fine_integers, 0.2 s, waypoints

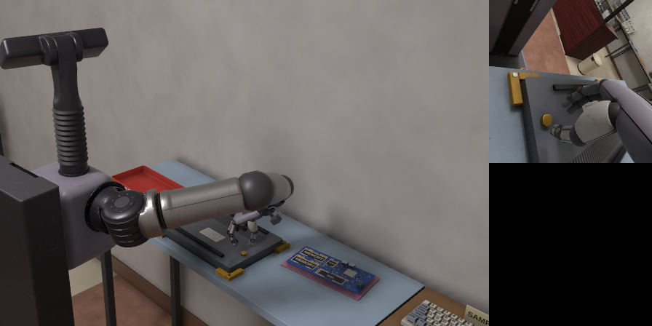R 466 -164 67, 0 0 -100, -52 86 0, 28, tips 13 19 105, 20 59 105, 5 59 105, -8 34 56. Base. Camera -658 -1068 991, 70 57 -43, 64 -77 3
46587,-16358,6733,8399,-30215,24,2752,1271,1924,10468,1983,5929,10509,516,5942,10536,-833,3365,5576,0,0,0

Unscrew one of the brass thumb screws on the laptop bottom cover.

46547,-16417,6741,8151,-30285,28,2776,1225,1949,10493,1981,5935,10507,514,5961,10543,-832,3366,5603,-8,-7,1
